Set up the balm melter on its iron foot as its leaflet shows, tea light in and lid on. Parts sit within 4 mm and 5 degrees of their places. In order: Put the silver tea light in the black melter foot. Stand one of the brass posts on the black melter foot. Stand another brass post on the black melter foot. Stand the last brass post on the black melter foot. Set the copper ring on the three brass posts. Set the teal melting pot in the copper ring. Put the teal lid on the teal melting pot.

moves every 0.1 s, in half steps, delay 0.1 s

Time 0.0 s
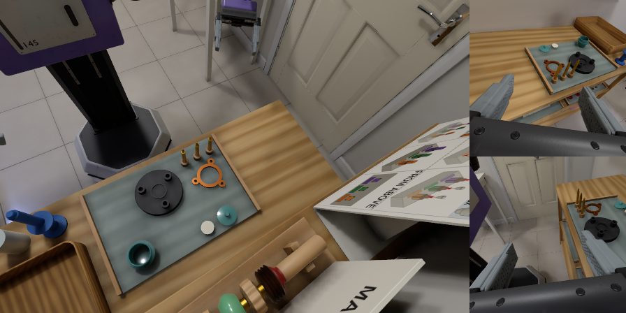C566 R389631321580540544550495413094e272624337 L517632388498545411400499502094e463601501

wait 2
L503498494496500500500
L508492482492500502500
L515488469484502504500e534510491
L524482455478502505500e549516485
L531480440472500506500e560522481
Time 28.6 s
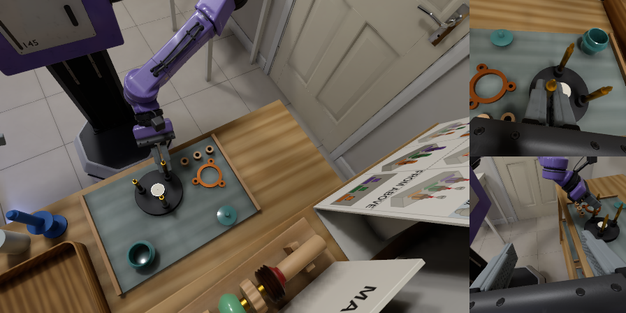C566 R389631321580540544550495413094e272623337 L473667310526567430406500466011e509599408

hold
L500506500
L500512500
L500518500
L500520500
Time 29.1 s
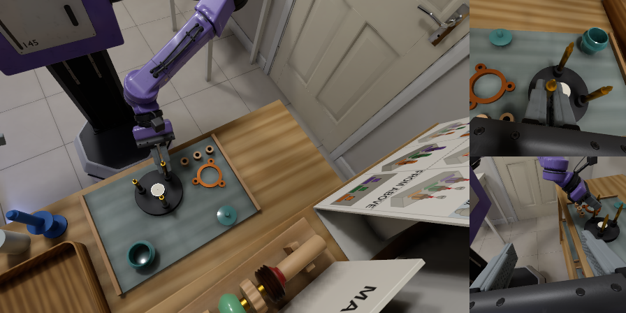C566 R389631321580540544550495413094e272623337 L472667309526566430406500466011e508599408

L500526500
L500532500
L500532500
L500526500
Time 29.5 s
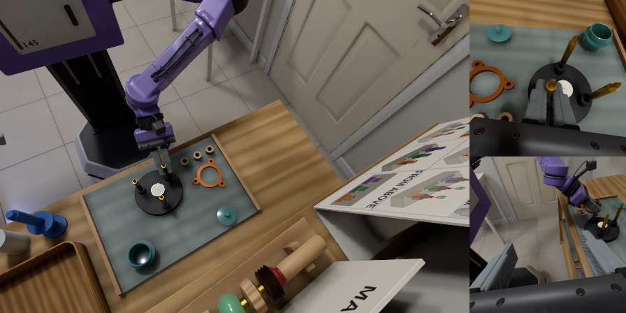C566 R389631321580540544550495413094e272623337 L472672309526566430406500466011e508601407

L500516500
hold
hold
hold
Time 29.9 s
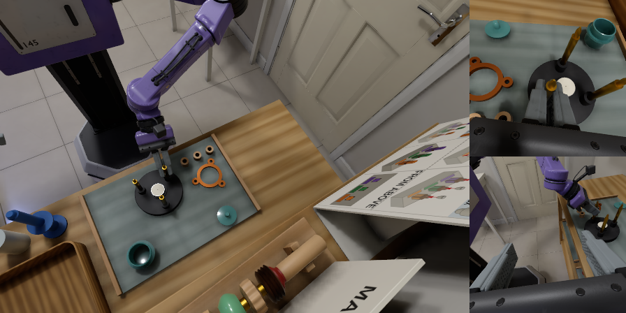C566 R389631321580540544550495413094e272623337 L472674309526566430406500466011e508603406

L500502500500500500515
hold
hold
hold
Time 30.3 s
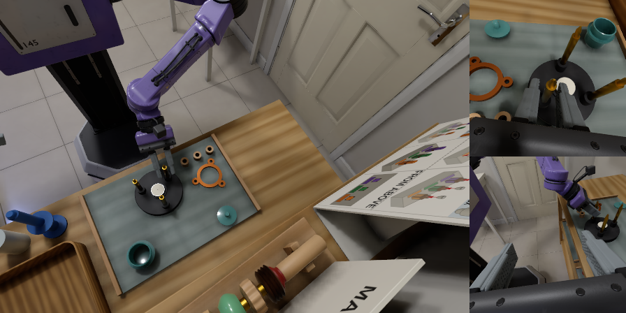C566 R389631321580540544550495413094e272623337 L472675309526566430406500466026e508603406

L500498500
L500486500
L500468500
L500442500
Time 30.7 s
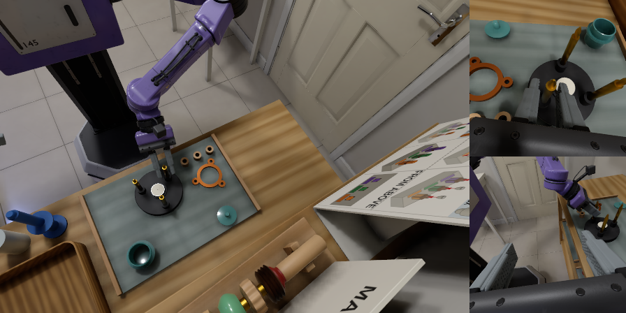C566 R389631321580540544550495413094e272623337 L472674309526566430406500466026e508603406

L503420501
L515406503500494500500
L538406507500488500540
L576426514499474498540
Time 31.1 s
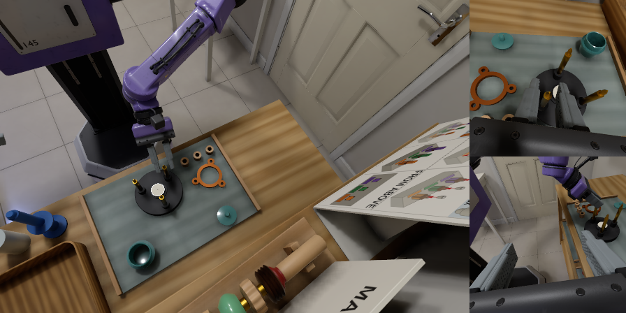C566 R389631321580540544550495413094e272623337 L473662309526566430406500465026e509598409

L606454520499462498540
L619496522499452498528
L612534521499448498500
L590574519499448498500
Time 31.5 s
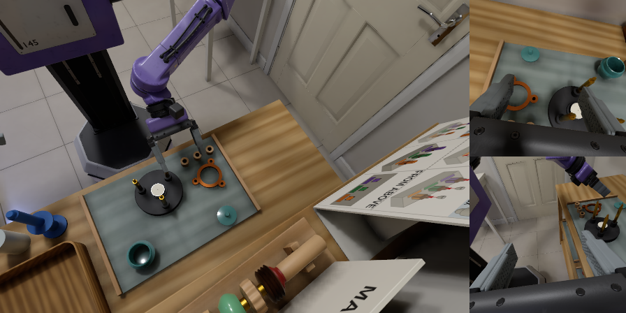C566 R389631321580540544550495413094e272623337 L488655312540566436415500448094e509594415

L570604516499448498500
L553620514499448498500
L542622514499452498500
L531602511499460498500
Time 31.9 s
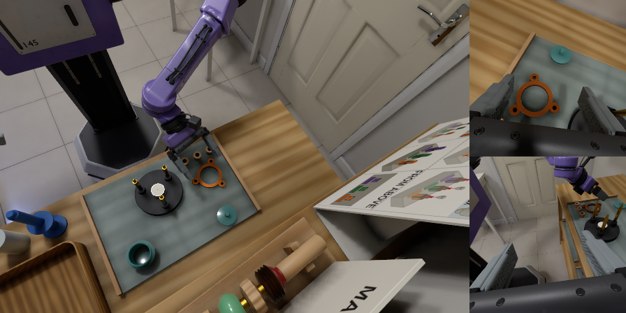C566 R389631321580540544550495413094e272623337 L500670314556565449432500426094e509598409

L521576509499472498500
L512546505499484498500
hold
hold
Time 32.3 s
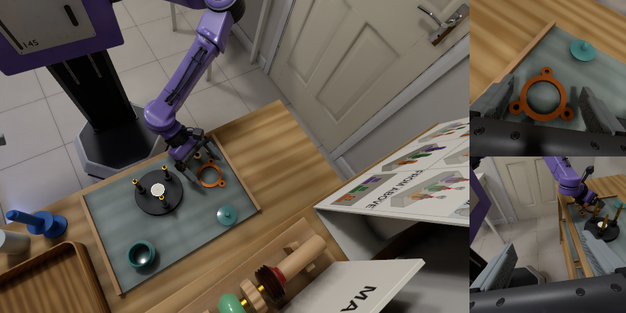C566 R389631321580540544550495413094e272623337 L503682316564565458445500417094e506604401

hold
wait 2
L502506499
L506514499498500501496
L509528495
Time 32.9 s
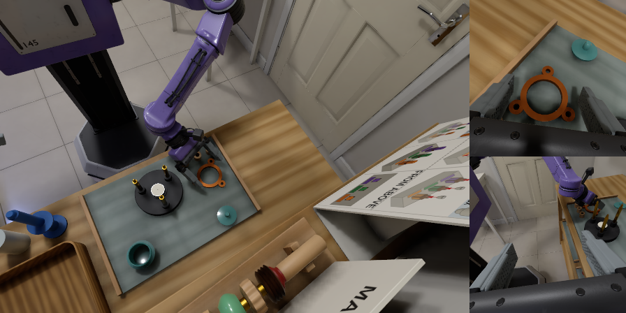C566 R389631321580540544550495413094e272623337 L503683316564565458445501417094e506604400

L511536494
L509536495
L505530497
hold
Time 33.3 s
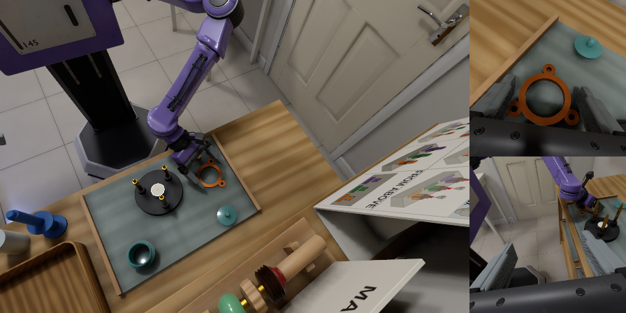C566 R389631321580540544550495413094e272623337 L505688315564565458445500416090e506607399

hold
hold
L501500502500500500480
hold
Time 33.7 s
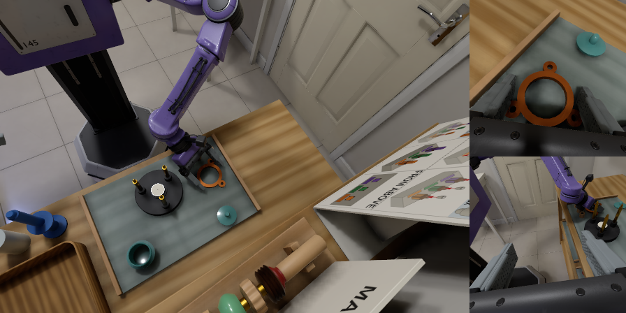C566 R389631321580540544550495413094e272623337 L505690315564564458445500417090e506609398

hold
L500500500
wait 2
L500486500
L497468499
L485434492500508500500
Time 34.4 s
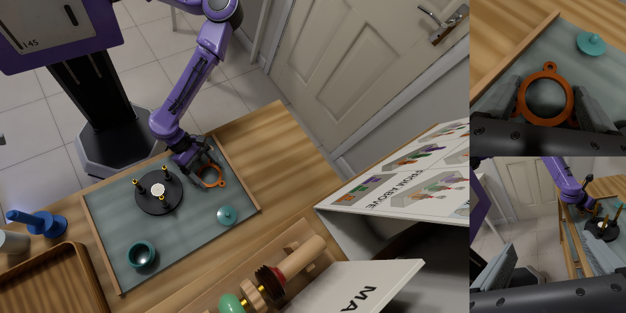C566 R389631321580540544550495413094e272623337 L505690315564565458445500417080e506608399

L470404487500516500500
L458378482500524500500
L452366478500528500500
L442364472499532498500
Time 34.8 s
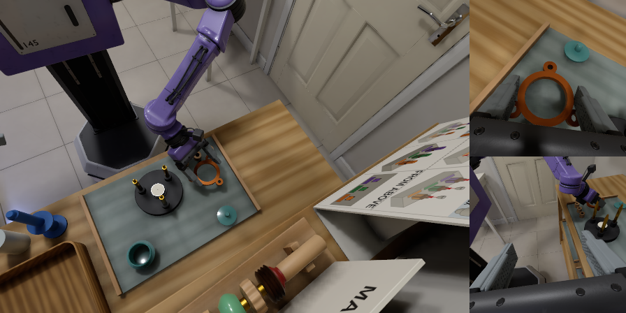C566 R389631321580540544550495414094e272623337 L502678313561565454440500420080e507602402

L428372468499534498500
L405400458499534498500
L385432451500534500500
L373468446500532500500
